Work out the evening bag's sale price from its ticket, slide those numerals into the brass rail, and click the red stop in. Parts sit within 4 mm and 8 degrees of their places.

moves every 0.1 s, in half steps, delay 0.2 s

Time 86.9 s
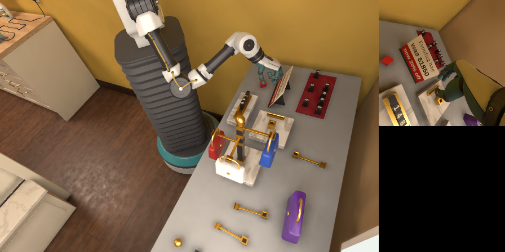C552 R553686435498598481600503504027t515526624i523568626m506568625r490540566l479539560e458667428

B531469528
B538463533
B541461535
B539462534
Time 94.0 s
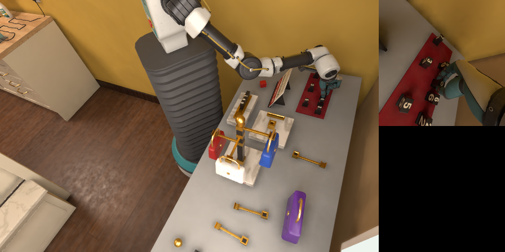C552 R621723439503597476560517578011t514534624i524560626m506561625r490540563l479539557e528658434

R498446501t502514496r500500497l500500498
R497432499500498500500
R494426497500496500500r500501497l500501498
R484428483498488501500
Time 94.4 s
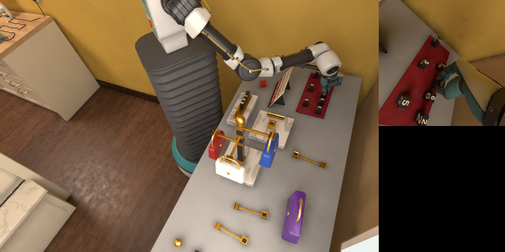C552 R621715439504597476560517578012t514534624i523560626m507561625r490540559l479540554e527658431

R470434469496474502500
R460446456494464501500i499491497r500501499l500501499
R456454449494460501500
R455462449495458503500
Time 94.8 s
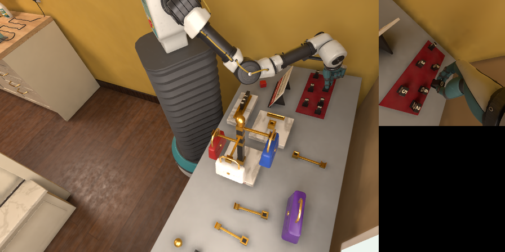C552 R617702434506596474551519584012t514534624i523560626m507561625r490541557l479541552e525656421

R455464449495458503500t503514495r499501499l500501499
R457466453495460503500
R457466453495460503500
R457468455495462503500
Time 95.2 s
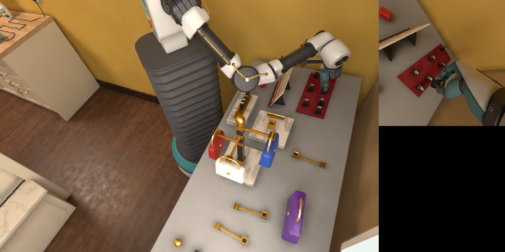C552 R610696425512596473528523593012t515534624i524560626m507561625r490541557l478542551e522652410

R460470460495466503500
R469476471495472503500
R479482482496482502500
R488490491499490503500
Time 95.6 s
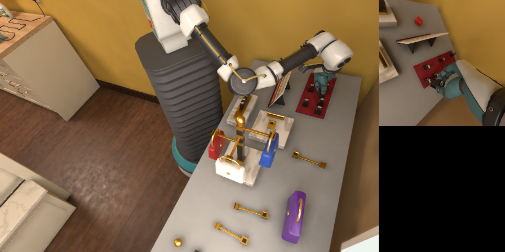C552 R601690415518595473500527596011t515534624i524560626m507561625r490542556l478542551e517642395

hold
hold
hold
hold
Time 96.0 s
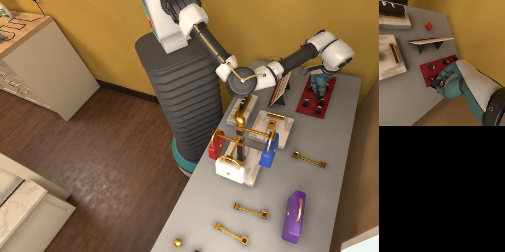C552 R600688413519595474493528596011t515534624i524560626m507561625r490542556l478542551e517641394

hold
B492503500
B479508500
B465514500
B454518500
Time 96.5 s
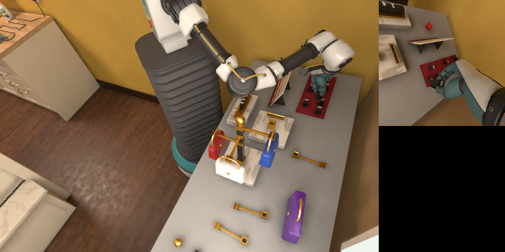C552 R599689413518595474493528596011t515534624i524560626m507561625r490542556l478542551e513641394

B447521500
B446521500
B449520500
R510504501500500500500 B457517501
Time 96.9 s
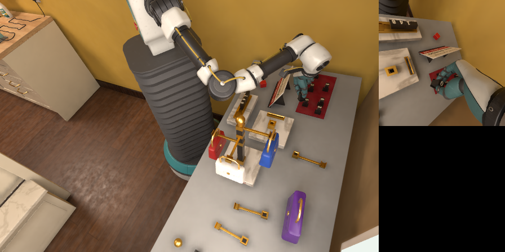C552 R575688413519595474493528596011t515534624i524560626m507561625r490542556l478542551e490640393

R510502501 B469513501
B483507500
hold
hold
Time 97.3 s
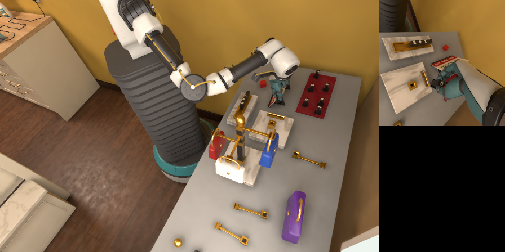C552 R557688413520595474493528596011t515534624i524560626m507561625r490542556l478542551e475641395

hold
hold
hold
hold
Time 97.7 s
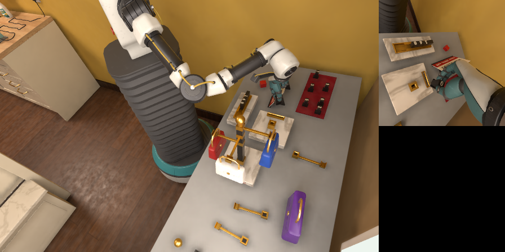C552 R559689413519595474493528596011t515534624i524560626m507561625r490542556l478542551e475641394

hold
hold
hold
R495500503500496500500
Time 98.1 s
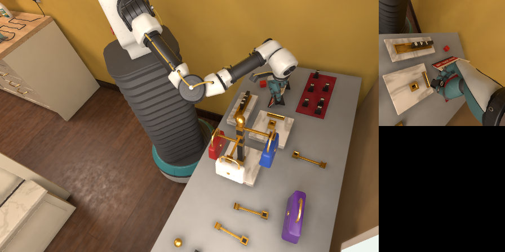C552 R557688413519595474493528596011t515534624i524560626m507561625r490542556l478542551e475641394

R487504505500490500500
R474510507500482500500
R464518508499474503500
R453524509499466503500
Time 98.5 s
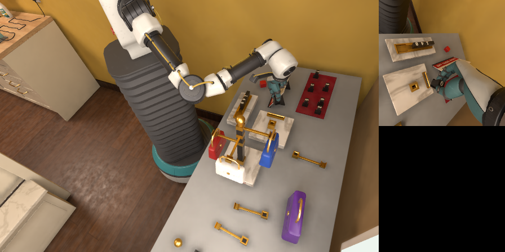C552 R556689414520595475489528595011t515534624i524560626m507561625r490542556l478542551e474640392

R447526511502462504500
R444528510502460504500
R441528509502458504500
R439528510504458503500
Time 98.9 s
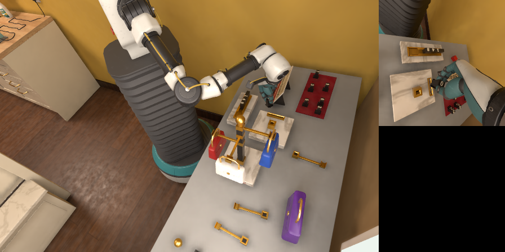C552 R547695416524595480467527590011t515534624i524560626m507561625r490542556l478542551e469639389

R438526508505458504500
R438524508505458504500
R438524508505460504500
R438524508505460504500
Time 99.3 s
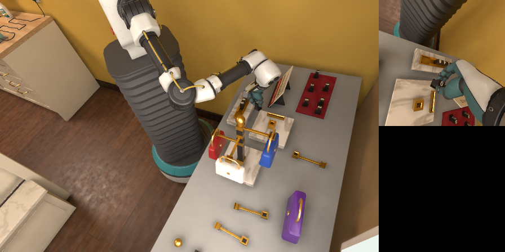C552 R536701417526596490441524577011t515534624i524560626m507561625r490542556l478542551e464637385

R437524509506460506500
R441524509507462505500
R447520508506468503500
R463514506504478503500
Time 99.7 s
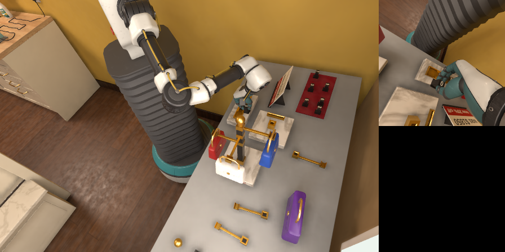C552 R523706419525597501421520559011t515534624i524560626m507561625r490542556l478542551e460636382

R476506506503486501500
R489502506
hold
hold
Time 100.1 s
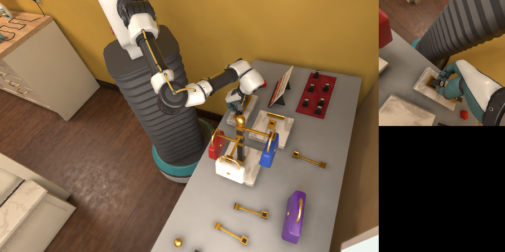C552 R516709420524597507414518547011t515534624i524560626m507561625r490542556l478542551e458635381

hold
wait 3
R501498502
hold
hold
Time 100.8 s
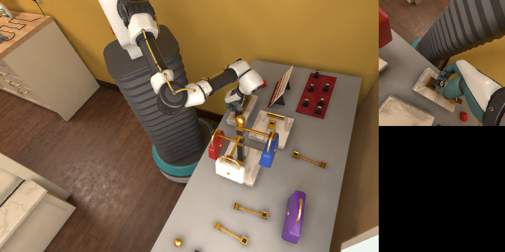C552 R516709420524597507414517547011t515534624i524560626m507561625r490542556l478542551e458635381

hold
R500500504501500502500
R503502505503504505500
R506506506504508507500t503514496m499493497r500501500
R508508507505510509500
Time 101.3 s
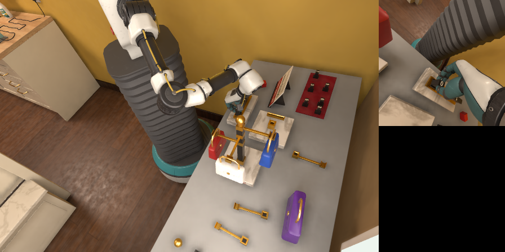C552 R516710421523597508414516548011t515534624i524560626m507561625r490542556l478542551e458637382

R506508508505510509500
R504506507502508508500
hold
hold
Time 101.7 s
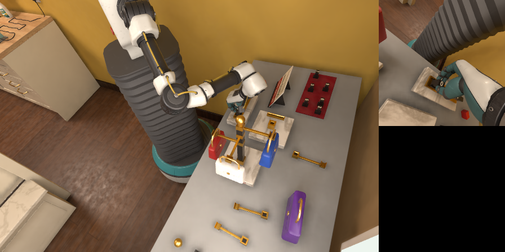C552 R518712422518598510416510554011t516533624i524560626m506560625r490543556l478542551e459642386

hold
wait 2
R499498503499498498500
R500502504499496498500
R498508505497496499500
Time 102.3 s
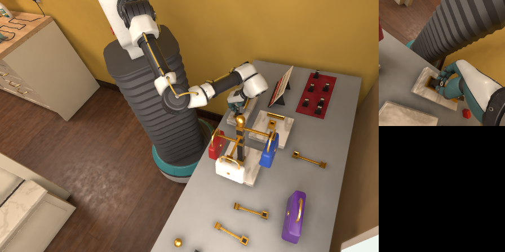C552 R518712422517598509417509554011t516533624i524560626m506560625r490543556l478542551e459643387

R500512504
R499512503
R498510501500498500500
hold
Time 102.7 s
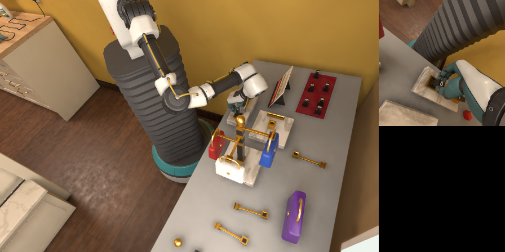C552 R518714422517598508415510552011t516533624i524560626m506560625r490543556l478542551e458646389

R499500503
hold
hold
hold
Rt501507498i499495498m500497499
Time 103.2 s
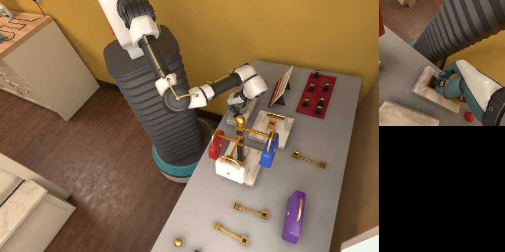C552 R518715422517598509415510552013t515533624i524560626m506561625r490543556l478542551e458647390

Rt500499500i500499500m500499500
Rt500498500i500502500m500502500
Rt500496500i500504500m500504500
Rt500496500i500505500m500505500
Ri500504500m500503500
Ri500504500r500500503l501498503
Ri500502500m500501500r500499504l500499503
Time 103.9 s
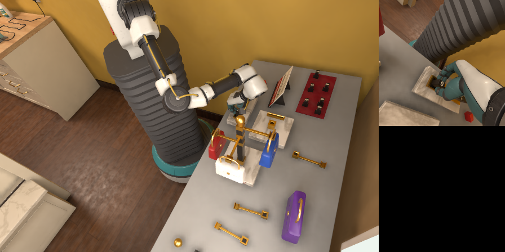C552 R518716422517598509415510552022t515528624i524565626m506565625r490543556l478542551e458647390

Rr500497505l500499504
Rr500498506l500499502
R500492500l501497504
R500480500r500501503l501498503
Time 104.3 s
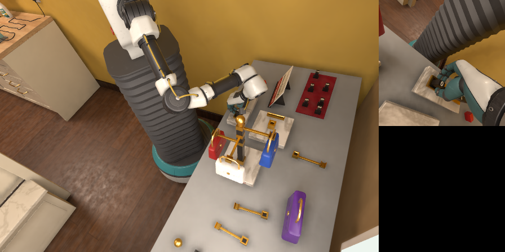C552 R518716422517598509415510552024t515527624i524566626m506566625r490540562l478541555e458647390

R501468497499500498500r500500502l501499504
R502460490498498496500r500500502l500500502
R505466470497496495500
R509480450497492490500l500501501
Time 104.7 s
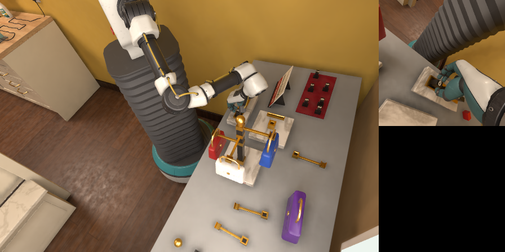C552 R518711421518598508415511551024t515527624i524566626m506566625r490540566l479538559e459642386

R508504448497492490500
R505532468
R504540495499498498500
R509532516
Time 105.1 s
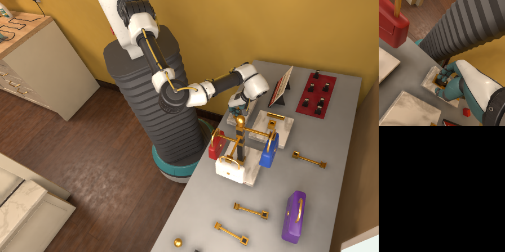C552 R520711412523597507414517547024t515527624i524566626m506566625r490540566l479539560e459635382

R512514527
R513504529
R511498526
R510496519
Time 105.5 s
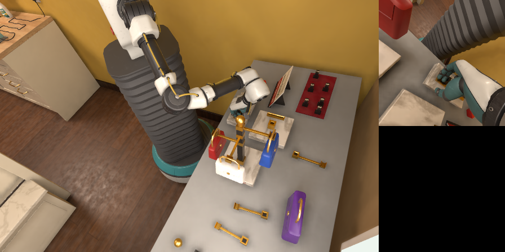C552 R522716416523597507413517547024t515527624i524566626m506566625r490540566l479539560e459645389

R505498513
R502498508
hold
R499496503
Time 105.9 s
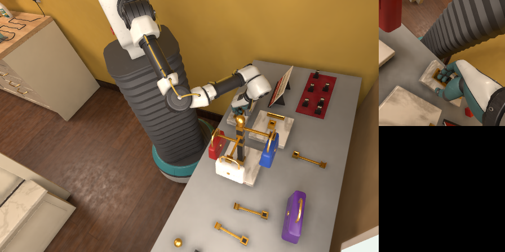C552 R523716418523597507413517547024t515527624i524566626m506566625r490540566l479539560e460648391

hold
hold
R497490495t500493500i499506500m500507501
R493480488
R492462486m500506500
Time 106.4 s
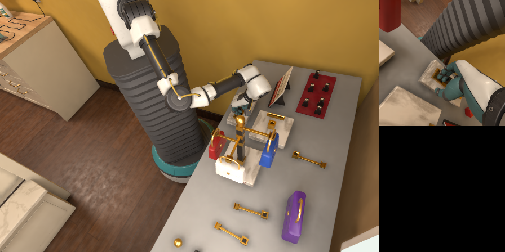C552 R523716419523597507413517547024t515527624i524566626m506566625r490540566l479539560e460648391

R494446494t500498500
R500432504502504499500
R509432516502512499500
R524450540506524499500
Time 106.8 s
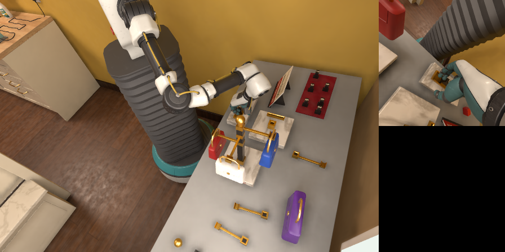C552 R522708416523597507413517547037t515521624i523572626m506573625r490540566l479539560e461636383

R538474562509534500500
R547492575512538501500
R549502578510540502500
R549508578508540502500
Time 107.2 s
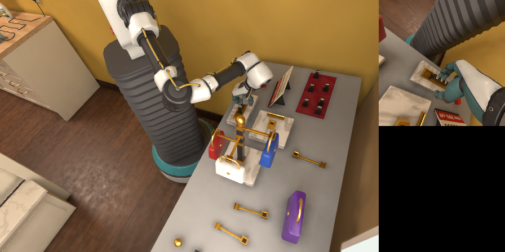C552 R526700423525597507421516560037t515521625i523572626m506573625r490540566l479539560e463634382

R550510580508540502500
R549512583508540502500
R547516584506540503500
R545522585506540503500
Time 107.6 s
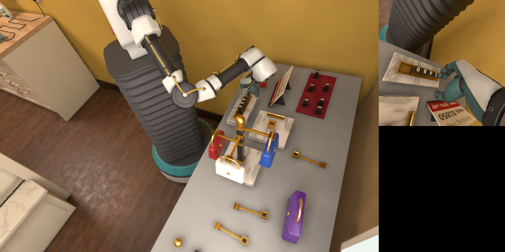C552 R538702440525597506443509582037t515521625i523572626m506573625r490540566l479539560e467653400

R544528586507540505500
R539532586506540506500
R536532585504540507500
R534530580503536505500
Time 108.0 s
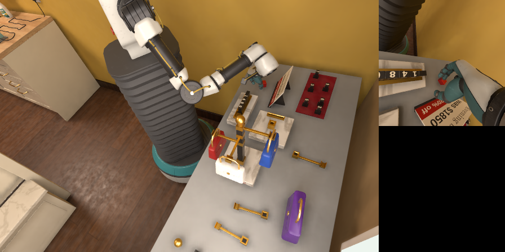C552 R547707457522597504468503595037t515521625i523572626m506573625r490540566l479539560e471663419

R528526569503530505500
R519518549502522504500
R512510530501514502500
R503502514
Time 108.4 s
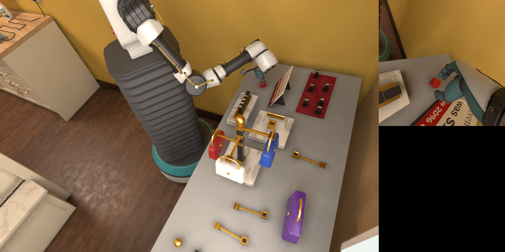C552 R553714472518598502491500600037t515521625i523572626m506573625r490540566l479539560e473667434

R499498507500502500500
hold
hold
hold
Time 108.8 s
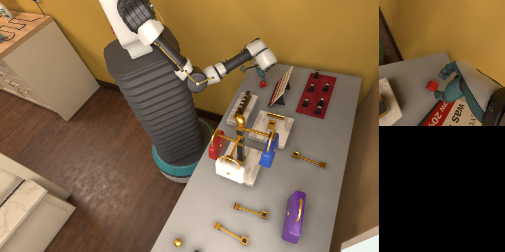C552 R555715474517599501495500600037t515521625i523572626m506573625r490540566l479539560e473667436

hold
hold
R497496499
hold
R497496499
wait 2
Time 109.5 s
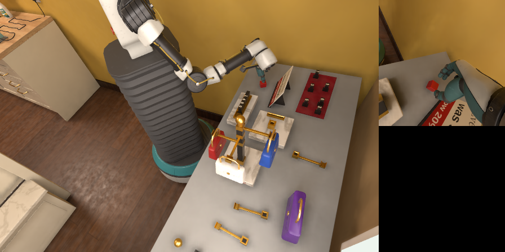C552 R554715474517599501495500600037t515521625i523572626m506573625r490540566l479539560e473668436

hold
R499506503
R502514504
R505524504
R506528503
R504530503
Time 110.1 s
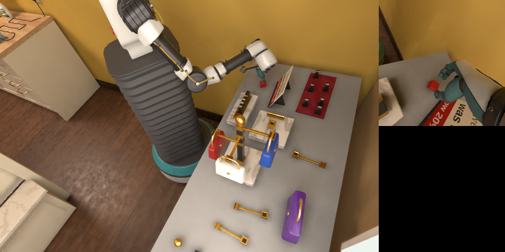C552 R555717474517599501495500600037t515521625i523572626m506573625r490540566l479539560e473667437

R504528503
R504526503
R504520503
R500510500
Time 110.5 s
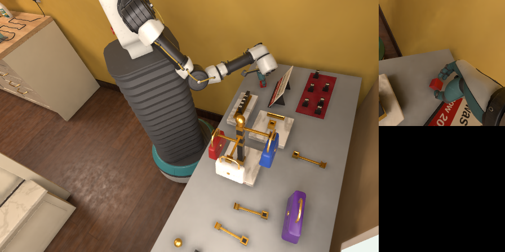C552 R556723474517599501495500600037t515521625i523572626m506573625r490540566l479539560e474667439

R498500501
hold
hold
Rt500506500i500494500m500495500
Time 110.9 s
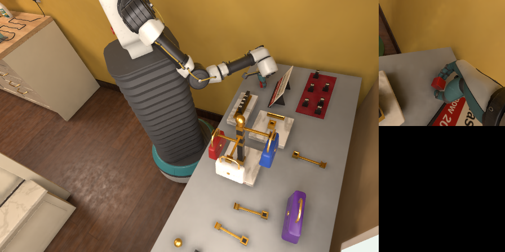C552 R557726474517599501495500600037t515521625i523572626m506573625r490540566l479539560e475667440

hold
Rt500506500i500493500m500495500
Rt500505500i500493500m500495500
Rt500505500i500493500m500495500
Rt500500499i500498499m500495500
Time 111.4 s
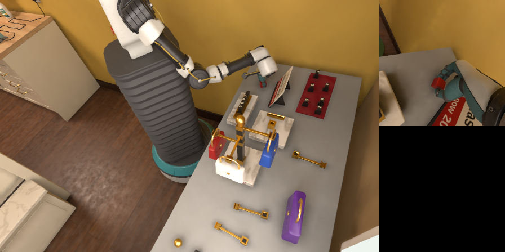C552 R557726475517599501495500600026t515526625i523566626m506568625r490540566l479539560e475667440

Rt500503499i500496499m500499500
Rt501510498i499494498m500498499r500500498l500500498
Rt502516496i499492498m500496498r500500497
Rt502517495i499491497m500495497l501500497
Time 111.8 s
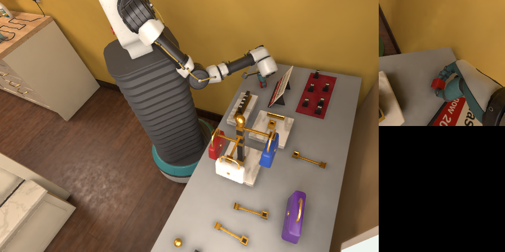C552 R557726475517599501495500600023t515526624i524563626m506565626r490540566l479539560e475667440

R498490501m500494497r500500497
R498480501t502516496i499490497r500500497l501501497
R498464501m499494498
R498448501r500500497l500500498
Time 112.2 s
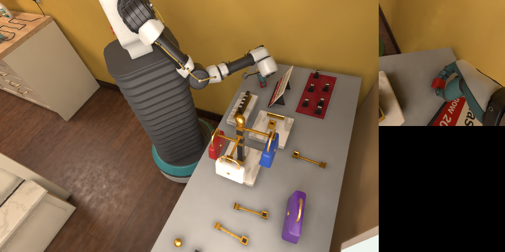C552 R557725474517599501495500600021t515528624i524563626m507565625r490540563l479539557e475667440

R496436500l500500498
R495430498500502500500r500501497l500500498
R492436493497512499500
R488448482494526501500r500501498l500501498
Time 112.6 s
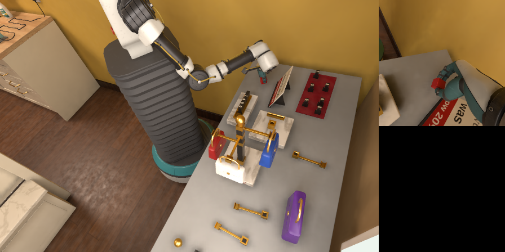C552 R557715474517599501495500600021t515528624i525563626m506565625r490540560l479540554e475667437

R481464474492536502500
R481476469494540501500
R480482467493540499500r500501499l500501499
R479484466493540499500
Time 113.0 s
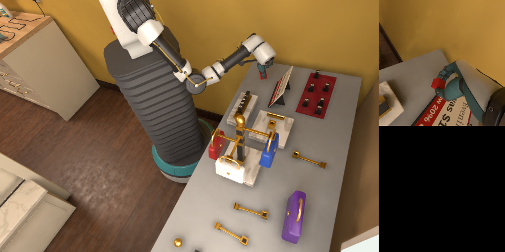C552 R554706470516599494514504599021t515528624i525563626m506565625r490541557l478541552e469668431

R480486463494540501500
R480488463494540501500i498490497r499501499
R480490463496540500500
R477490462495540498500
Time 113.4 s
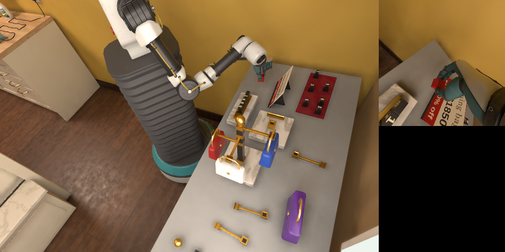C552 R550704462513598486540508591021t515528624i525563626m506565625r490542557l478542551e461670425

R476490460495540498500
R476490460495540498500
R476492460497540499500
R476492459497540499500
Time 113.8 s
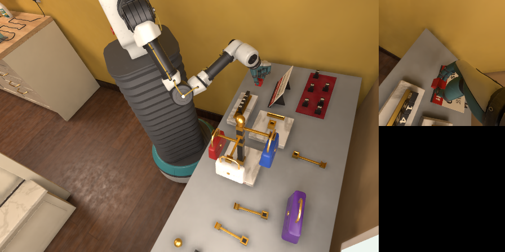C552 R546702454509598480564510576021t515528624i524563626m506565625r490543556l478542551e454670419

R475492457496540497500
R476492459496540497500
R474492460496540497500
R474492460496540497500
